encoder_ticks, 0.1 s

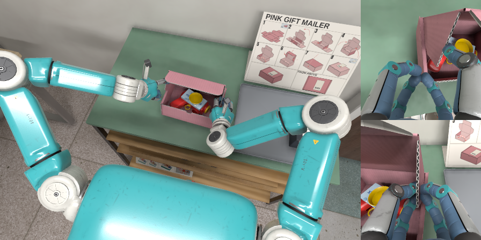R joints 109 37 -110 130 -157 90 87, 491 -83 969, 93 8 -35, -21 -69 -70, 3, tips 0 -10 124, 6 0 122, 0 7 120, -9 0 124. L joints 118 67 -107 129 -113 51 49, 475 168 988, 58 -18 -79, 48 -71 51, 43, tips 0 49 127, 8 0 117, 0 -7 117, -8 0 117. Torso joints 381. Base. Camera 22 -52 1723, 42 12 -90, 24 -97 -2
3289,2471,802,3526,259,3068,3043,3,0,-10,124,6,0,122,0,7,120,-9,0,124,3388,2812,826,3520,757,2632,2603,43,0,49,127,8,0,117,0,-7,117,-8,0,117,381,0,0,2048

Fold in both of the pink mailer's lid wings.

3284,2487,784,3531,266,3081,3044,0,0,4,117,-8,0,113,0,-2,115,11,0,112,3383,2841,823,3522,747,2644,2638,43,0,53,125,6,0,116,0,-6,116,-7,0,117,381,0,0,2048
